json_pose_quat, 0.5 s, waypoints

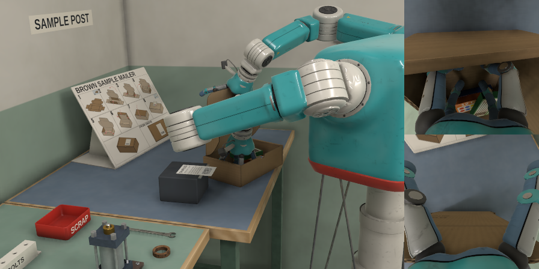R 526 17 188, 55 5 -83, -55 -74 -40, 126, tips 0 -97 106, 98 0 107, 0 55 123, -52 0 123. L 426 89 20, 24 -12 -96, 65 75 7, 46, tips 0 30 123, 27 0 122, 0 -30 124, -29 0 123. Base. Camera -445 1093 554, 68 -67 -30, -71 -70 -4
{"right": {"position": [0.526, 0.017, 0.188], "rotation": [0.125, -0.894, 0.341, -0.261], "gripper": 0.126, "thumb": [0.000, -0.097, 0.106], "index": [0.098, 0.000, 0.107], "middle": [0.000, 0.055, 0.123], "ring": [-0.052, 0.000, 0.123]}, "left": {"position": [0.426, 0.089, 0.020], "rotation": [0.135, 0.351, 0.927, -0.014], "gripper": 0.046, "thumb": [0.000, 0.030, 0.123], "index": [0.027, 0.000, 0.122], "middle": [0.000, -0.030, 0.124], "ring": [-0.029, 0.000, 0.123]}, "base": [0.000, 0.000, 0.000]}

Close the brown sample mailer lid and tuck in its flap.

{"right": {"position": [0.521, 0.016, 0.180], "rotation": [0.204, -0.813, 0.312, -0.447], "thumb": [0.000, -0.097, 0.107], "index": [0.095, 0.000, 0.109], "middle": [0.000, 0.054, 0.122], "ring": [-0.044, 0.000, 0.123]}, "left": {"position": [0.425, 0.091, 0.007], "rotation": [0.133, 0.349, 0.928, -0.014], "index": [0.060, 0.000, 0.125], "middle": [0.000, -0.030, 0.123], "ring": [-0.030, 0.000, 0.123]}}
